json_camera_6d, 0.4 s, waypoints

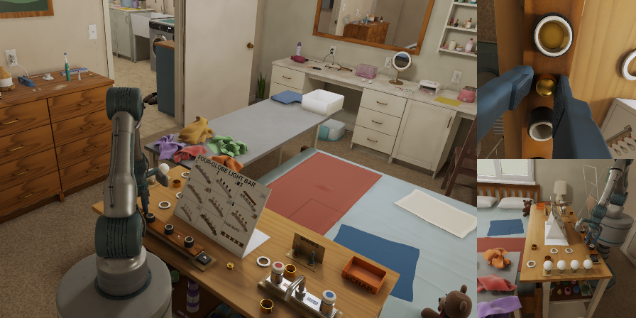R -409 228 1669, 0 85 53, 74 -36 57, 31. Base. Camera 1863, 7 -88 -46
{"arm": {"position": [-0.409, 0.228, 1.669], "rotation": [-0.677, -0.388, 0.625, 0.736, -0.360, 0.573], "gripper": 0.031}, "base": [0.000, 0.000, 0.000]}

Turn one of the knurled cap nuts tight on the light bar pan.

{"arm": {"position": [-0.409, 0.227, 1.671], "rotation": [-0.762, -0.351, 0.545, 0.648, -0.405, 0.645], "gripper": 0.031}, "base": [-0.001, 0.000, 0.000]}
